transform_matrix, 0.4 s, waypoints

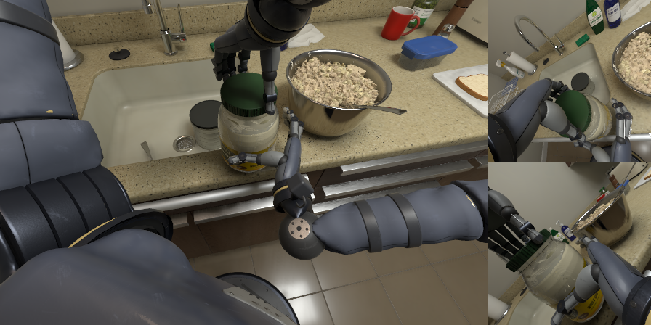R 386 190 1010, 21 97 -10, 98 -20 10, 96, tips 15 -36 106, 21 130 107, 4 130 108, -13 130 104, -30 123 86. L 391 206 1108, 0 -1 -100, -46 -89 1, 94, tips 14 9 124, 22 -98 125, 4 -101 125, -12 -97 122, -28 -92 107. Camera 112 40 1345, 48 32 -82, 55 -83 0
right matrix: -0.080 0.975 0.206 0.386 0.120 -0.196 0.973 0.190 0.990 0.103 -0.102 1.010; gripper: 0.096; thumb: 0.015 -0.036 0.106; index: 0.021 0.130 0.107; middle: 0.004 0.130 0.108; ring: -0.013 0.130 0.104; little: -0.030 0.123 0.086
left matrix: 0.890 -0.456 -0.002 0.391 -0.456 -0.890 -0.007 0.206 0.001 0.007 -1.000 1.108; gripper: 0.094; thumb: 0.014 0.009 0.124; index: 0.022 -0.098 0.125; middle: 0.004 -0.101 0.125; ring: -0.012 -0.097 0.122; little: -0.028 -0.092 0.107

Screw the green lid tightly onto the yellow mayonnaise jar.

right matrix: -0.081 0.975 0.206 0.385 0.120 -0.196 0.973 0.190 0.989 0.103 -0.102 1.010; thumb: 0.015 -0.035 0.108; index: 0.021 0.127 0.109; middle: 0.004 0.128 0.110; ring: -0.013 0.128 0.106; little: -0.030 0.121 0.087
left matrix: 0.913 -0.407 -0.001 0.391 -0.407 -0.913 -0.009 0.201 0.003 0.008 -1.000 1.105; gripper: 0.079; thumb: 0.015 -0.035 0.126; index: 0.021 -0.074 0.126; middle: 0.004 -0.085 0.125; ring: -0.012 -0.092 0.122
